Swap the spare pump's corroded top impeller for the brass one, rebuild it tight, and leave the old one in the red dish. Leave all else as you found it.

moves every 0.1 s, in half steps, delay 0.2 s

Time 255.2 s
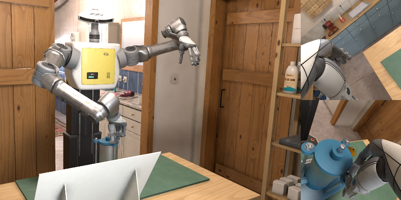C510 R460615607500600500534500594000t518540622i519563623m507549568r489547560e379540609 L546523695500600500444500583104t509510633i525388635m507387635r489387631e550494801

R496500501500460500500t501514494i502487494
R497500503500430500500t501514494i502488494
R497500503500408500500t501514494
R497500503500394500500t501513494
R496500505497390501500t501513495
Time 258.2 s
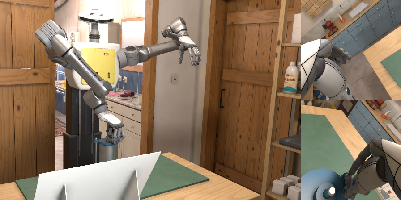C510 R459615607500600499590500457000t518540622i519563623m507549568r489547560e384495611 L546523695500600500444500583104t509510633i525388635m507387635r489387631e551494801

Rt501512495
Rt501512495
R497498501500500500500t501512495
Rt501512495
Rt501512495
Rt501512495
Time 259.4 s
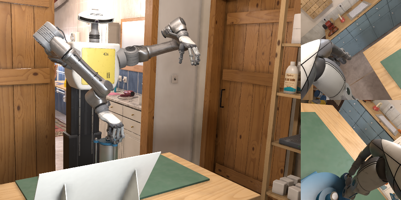C510 R459615607500600500580500440001t518539622i519564623m507549568r489547560e383498610 L546523695500600500444500583104t509510633i525388635m507387635r489387631e551494801

R499500504500610500500t499497500i499503500e571540510
R500502506499610502500t499497500
R500502506497610501500t500497500
R499502504497610501500m500499502r500499502
R497502503499608502500m500498507r500497506
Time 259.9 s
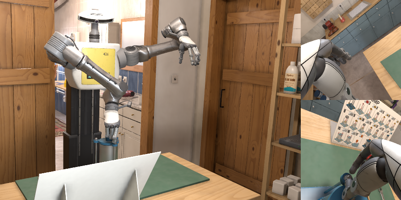C510 R459615607501600501508501400005t517536622i518567623m507549568r489547560e394507611 L546523695500600500444500583104t509510633i525388635m507387635r489387631e551494801

R497502503501608503500t500499500m500498508r500497507
R499500504499610502500m500499508r500498507
R499500502499610502500m500500506r500499505
R499500502500608500500m500500502r500500504
R499500502500608500500m499500502
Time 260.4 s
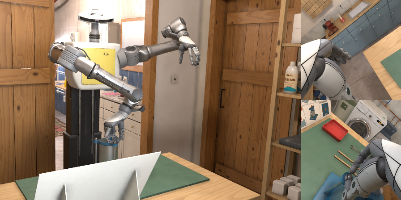C510 R459615608500600500416500446007t517534622i518568623m507546577r489544568e407521615 L546523695500600500444500583104t509510633i525388635m507387635r489387631e551494801

R499500502500608500500
R498500499501608498500m500501502
R498500499501608498500m500501501
R496500499501608498500
R496500499501606498500
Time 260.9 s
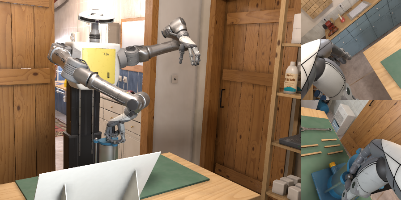C510 R460615608500600500409500541007t517534622i518568623m507547580r489544571e409534617 L547523695500600500444500583104t509510633i525388635m507387635r489387631e551494801

R496498499501606498500
R496498499501608498500
R494500498499608497500
R494500498499608497500
R494498498501608498500
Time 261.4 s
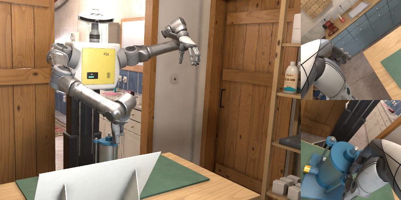C510 R460615608499600500482500598007t517534622i518568623m507547580r489544571e396543614 L547523695500600500444500583104t509510633i525388635m507387635r489387631e550494801

R496498499501610496500
R496498499499610496500
R496496501499600496500e405486494
R496494501499560496500
R497496503499522496500
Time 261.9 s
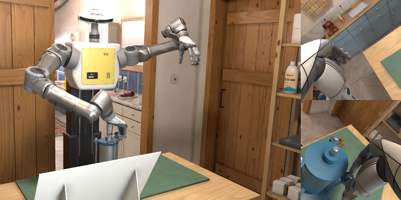C510 R460616607498600500572501570007t517534622i518568623m507547580r489544571e368546610 L546523695500600500444500583104t509510633i525388635m507387635r489387631e550494802

hold
hold
hold
R497498501
Rt500503500i500497500
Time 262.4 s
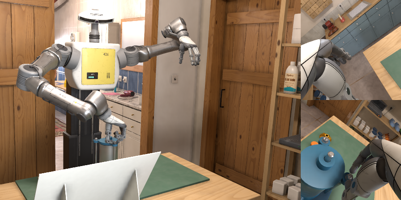C510 R460615607500600500583500556007t517534622i518568623m507547580r489544571e361544609 L547523694500600500444500583104t509510633i525388635m507387635r489387631e551494801

Rt501504500i501496500
Ri501495500
Rt501504500i501495500
Rt501504500i499500500
R498498499t500501500i500498499
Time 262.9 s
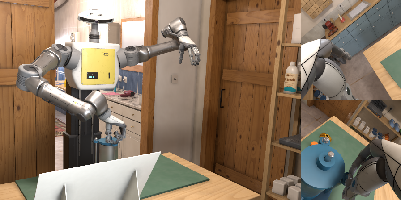C510 R460615607500600500583500556002t518537622i519565624m507547580r489544571e361544609 L546523695500600500444500583104t509510633i525388635m507387635r489387631e551494801

Rt500504498i500495497m500500499r500500499
Rt500506497i501491496m500500496r500500497
R497498501500486500500t501507497i502491496
R497498501500462500500t500507498m500500497r500500497
R497500501500432500500t500507498m500500497r500500497
R499500502500406500500t500507498m500500497r500500497
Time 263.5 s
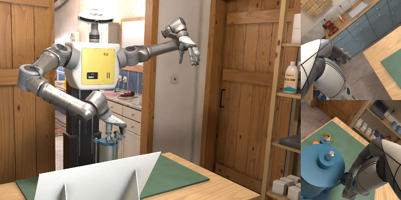C510 R460615607500600500579500562000t518539621i519563623m507547576r489544568e362544609 L546523695500600500444500583104t509510633i525388635m507387635r489387631e551494801

R499500504499390502500t500506498m500500497r500500497
R499500504499384502500t500506498m500500497r500501497
R499500504499382502500
R499500504497384501500t500506498m500500497r500501497
R497498503497384501500
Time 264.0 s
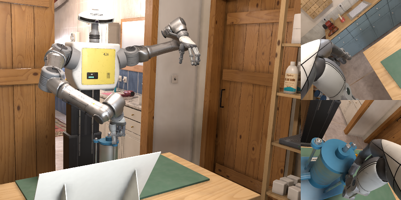C510 R460615607501600501501499600000t518540621i519564623m507547572r489544564e385545611 L547523695500600500444500583104t509510633i525388635m507387635r489387631e551494801

R495498502497384503500t500506498m500501497r500501498
R495498502497382503500
R495500502497382503500
R496500501497382501500
R494498500499384502500
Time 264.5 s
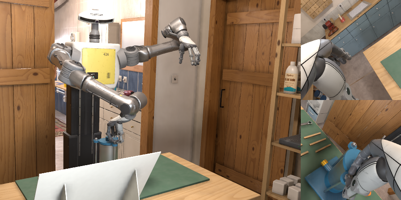C510 R460615608501600500414501551000t518539621i519564623m507548568r489546561e407537617 L547523695500600500444500583104t509510633i525388635m507387635r489387631e551494801

R494498500499384502500
R494500498497384501500
R494500498498384499500
R496498499498384499500
R496498499500384500500
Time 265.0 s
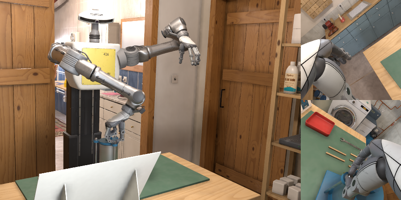C510 R460615608500600500408500460000t518539621i519563623m507548568r489546561e409524616 L546523695500600500444500583104t509510633i525388635m507387635r489387631e551494801

R496498499500386500500
R497500497500386500500
R497500497500386500500e441452486
R496498499500384500500
R498498499501386498500
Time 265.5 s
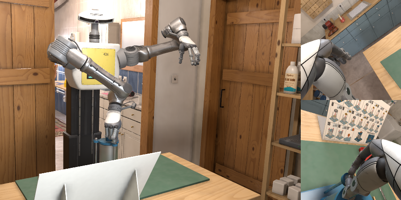C510 R459615607500600500489500401001t518538622i519563623m507548568r489546561e398511612 L546523695500600500444500583104t509510633i525388635m507387635r489387631e551494801

R499500497501386498500t501508498r500501499
R498500499501386498500e468456501
R498498499501414498500
R498498499503460499500
hold
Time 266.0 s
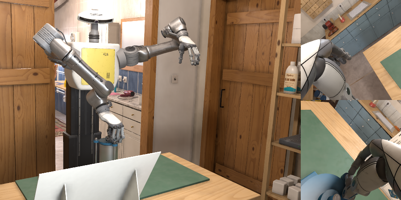C510 R459615607499600499586500448000t518539622i519563623m507548568r489547560e383499610 L546523694500600500444500583104t509510633i525388635m507387635r489387631e551495801

hold
R496500499501504498500t500507497
R497500501501516498500t500503499i500497499
R497500501500534500500t500499500i500499500
R497498501500566500500i500501500
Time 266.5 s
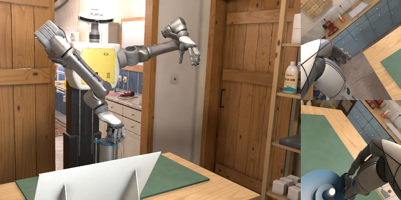C510 R459615607500600500589500455000t518539621i520563623m507548568r489547560e383496610 L546523695500600500444500583104t509510633i525388635m507387635r489387631e551494801

R497496503500592500500t500499500
R496498505500606500500i500502500e550542503
R497500503498610499500t500499500i500502500
R499500504497610501500t500497500i500502500
R500502506499608502500
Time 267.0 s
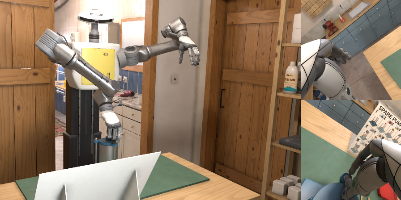C510 R459615607501600501538501408003t518537622i519565623m507548568r489547560e385505609 L546523695500600500444500583104t509510633i525388635m507387635r489387631e551494801

R501502504499608502500
R499502504499610502500i499501500m500499505r500498504
R497500503499610502500m500499506r500499505
R499500504499608502500m500500506r500499507
R499500502499608502500m500500507r500499506
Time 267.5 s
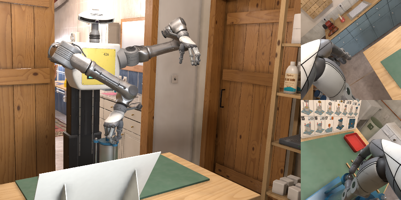C510 R459615608501600500444501417007t517534622i519567623m507548570r489546562e402516613 L547523695500600500444500583104t509510633i525388635m507387635r489387631e551494801

R499500502502608501500m500500502r500499505
R499500502502608501500m500500502r500498504
R500500500500608500500m500500502
R498500499500608500500
R498500499500608500500
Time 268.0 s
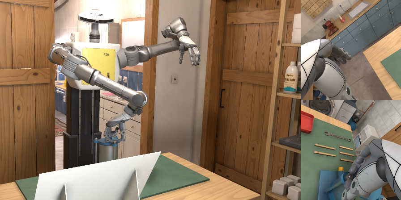C510 R460615608500600500400500500007t517534622i518567623m507547577r489544570e409530617 L547523695500600500444500583104t509510633i525388635m507387635r489387631e551494801

R496500499500608500500m500500502
R496500499499608497500
R496500499499608497500
R496498499499608497500
R496498499501608498500
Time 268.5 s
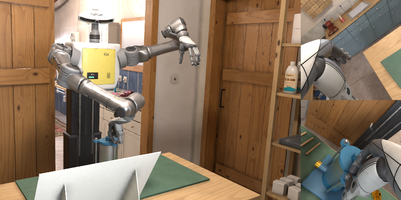C510 R460615608499600500445500583007t517534622i518567623m507547580r489543571e404541616 L547523695500600500444500583104t509510633i525388635m507387635r489387631e551494801

R496498499501608496500
R494500498499610496500
R494498498499610497500
R494498498499608496500e388498492
R496498499499600496500i500501500
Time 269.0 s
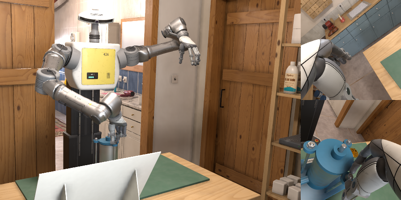C510 R460616607498600499538501592007t517534622i518567623m507547580r489543571e380547611 L546523695500600500444500583104t509510633i525388635m507387635r489387631e550494801

R497496501499566496500
hold
hold
hold
R497498501501500498500
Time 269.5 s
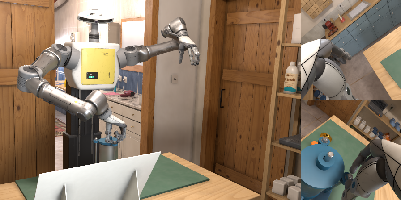C510 R460615607499600500583501556007t517534622i518568623m507547580r489543571e361545610 L546523695500600500444500583104t509510633i525388635m507387635r489387631e551494801

hold
R495498502t500502500i500497500
Rt500504501i500496501
hold
Rt501504500i501495500
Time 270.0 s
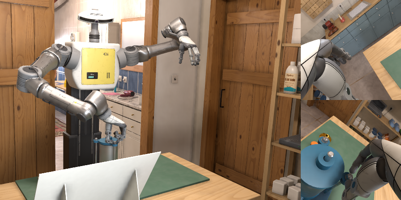C510 R460615607500600500583500556006t517535622i518567623m507547580r489543571e360545610 L546523695500600500444500583104t509510633i525388635m507387635r489387631e551494801

Rt501505500i500499500
Rt500503499i500497499
Rt501506498i501494497m500500498r500501498
Rt501509496i502491495m500500496r500500497
R497498503500488500500t501509496i502490495r500500497
R497498503500464500500t501509497m500500497r500500497
R499498504500436500500t501509497m500500497r500500497
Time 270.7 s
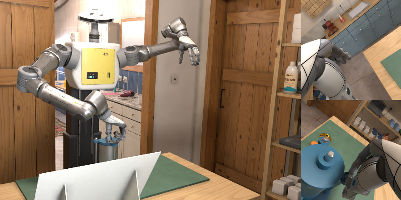C510 R460615607500600500583500556000t518539622i519564624m507547578r489544569e360546610 L546523695500600500444500583104t509510633i525388635m507387635r489387631e551494801

R499498504500408500500t500508497m500500497r500500497
R499498504498390499500t500508497i501491496m500500497r500501497
R499498504497384501500t500508497m500500497r500501497
R498498506499384504500
R498498506499384504500t501508497m500500497r500501497
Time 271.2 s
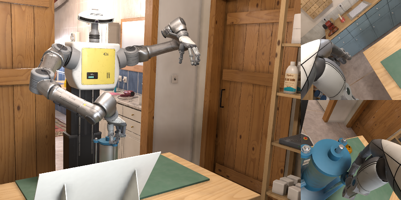C510 R460615607501600500534499594000t518540622i519564624m507547573r489544565e377547611 L546523695500600500444500583104t509510633i525388635m507387635r489387631e551494801

R496498505499384502500
R496496505497382501500t501509497m500501497r500501498
R494496504497384503500
R495498502497384503500
R495498502497384501500
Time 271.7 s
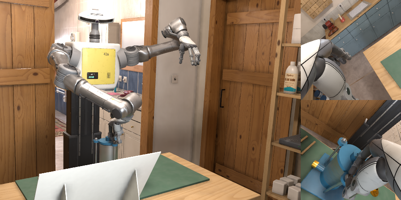C510 R460615608501600501435500576000t518539622i519563623m507547569r489545561e403540616 L547523695500600500444500583104t509510633i525388635m507387635r489387631e551494801

R495498502497384501500
R494498500497382501500
R494498500498382499500
R494498500498384499500
R494498500498384499500
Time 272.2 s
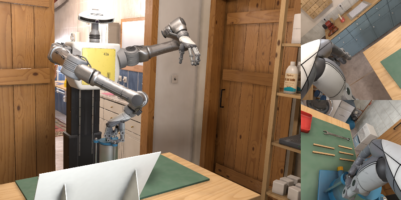C510 R460615608500600501402500482000t518539622i519563623m507548568r489545560e409529616 L546523695500600500444500583104t509510633i525388635m507387635r489387631e551494801

R496498499500386500500
R496498499500386500500
R496498499500386500500
R496498499501384498500
R496498499501384498500
